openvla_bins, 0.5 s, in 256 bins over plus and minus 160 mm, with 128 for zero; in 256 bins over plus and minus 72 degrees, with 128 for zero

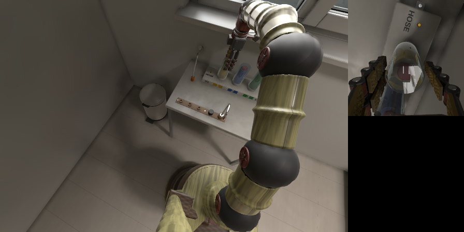R 312 -310 836, 1 43 90, 9 -90 43, 65. Base. Camera 1504, 0 -43 -90

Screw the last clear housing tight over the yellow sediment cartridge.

128 128 128 128 128 129 97 128 128 128
